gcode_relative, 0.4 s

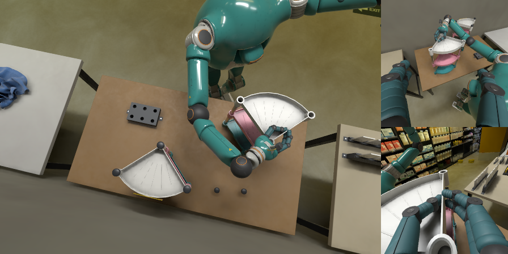R 563 -112 413, -19 94 -27, 98 16 -14, 0, tips 0 -9 144, 12 3 144, -12 6 147. L 325 186 638, 41 -70 -58, -86 -51 0, 126, tips 0 75 145, 12 -74 147, -12 -74 147. Base. Camera 568 -493 1208, -20 8 -98, 40 92 -1

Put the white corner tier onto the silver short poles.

T1 G91 G1 X-0.6 Y0.1 Z-16.6 A0.5 B-0.4 C-0.1 S0.4
